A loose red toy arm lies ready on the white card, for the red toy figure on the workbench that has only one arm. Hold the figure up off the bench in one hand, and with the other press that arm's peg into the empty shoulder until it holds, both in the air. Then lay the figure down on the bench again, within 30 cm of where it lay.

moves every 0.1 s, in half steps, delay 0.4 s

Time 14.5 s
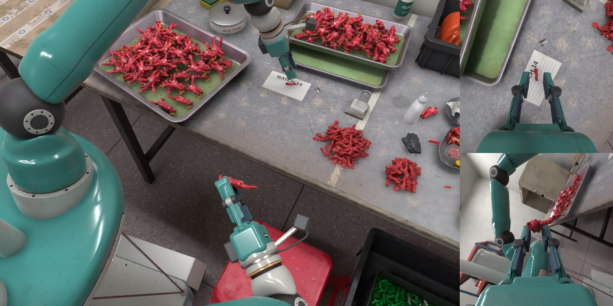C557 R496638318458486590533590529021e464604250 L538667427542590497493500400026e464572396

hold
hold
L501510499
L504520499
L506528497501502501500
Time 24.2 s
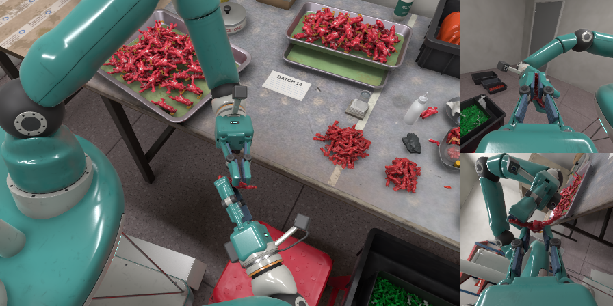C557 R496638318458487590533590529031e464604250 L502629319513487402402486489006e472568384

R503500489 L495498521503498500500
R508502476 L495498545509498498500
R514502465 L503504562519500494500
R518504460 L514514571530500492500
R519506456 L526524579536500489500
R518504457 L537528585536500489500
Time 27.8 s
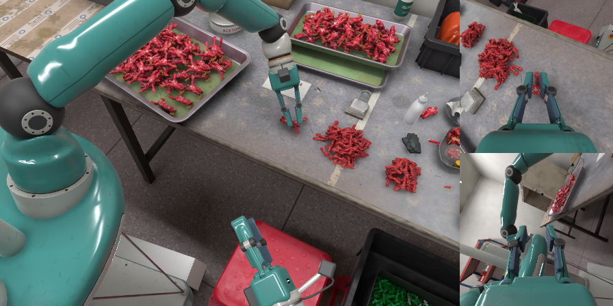C557 R504641300458487590533590529036e463619244 L536669386526571434404528493013e471585395

L495474510
hold
hold
hold
hold
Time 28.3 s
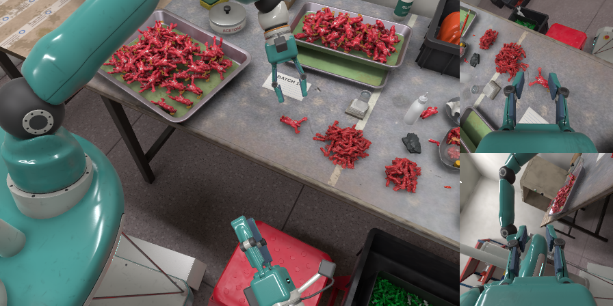C557 R504641300458487590533590529036e463619244 L534655392526571435404529493045e467576396

hold
hold
hold
hold
hold
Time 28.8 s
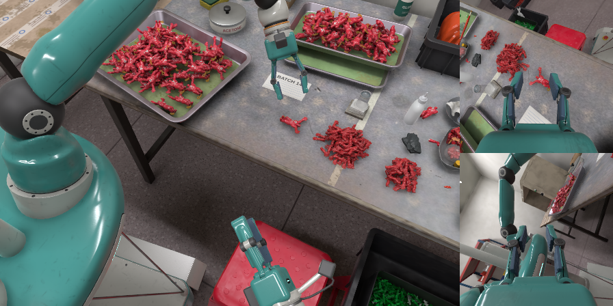C557 R504641300458487590533590529036e463619244 L534653393526571435404528493050e466576396

hold
hold
hold
hold
hold
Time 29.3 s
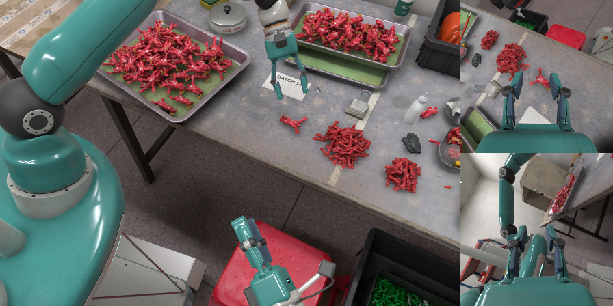C557 R504641300458487590533590529036e463619244 L534653393526571435404528493050e466576396

done
